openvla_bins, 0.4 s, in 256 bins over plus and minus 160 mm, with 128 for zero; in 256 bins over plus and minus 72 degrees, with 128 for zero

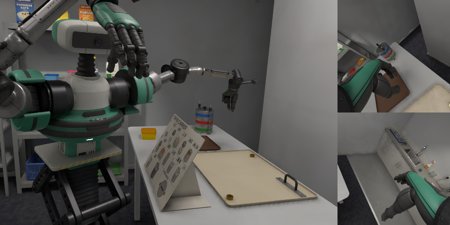R -90 -90 581, -3 98 21, 68 18 -71, 96, tips 15 -12 123, 21 106 124, 4 106 125, -13 107 122, -28 104 102. L 364 -23 1610, -2 97 23, 7 23 -97, 26, tips 15 -26 125, 24 -67 126, 6 -67 125, -10 -40 66, -21 -39 60. Base. Camera 1312, 3 -98 -21

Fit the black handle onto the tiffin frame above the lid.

128 128 128 128 128 128 255 128 128 128 128 128 128 128 128 128 128 128 128 128 128 128 128 128 128 128 128 128 69 128 128 128 128 128 128 128 128 128 128 128 128 128 128 128 143 119 128
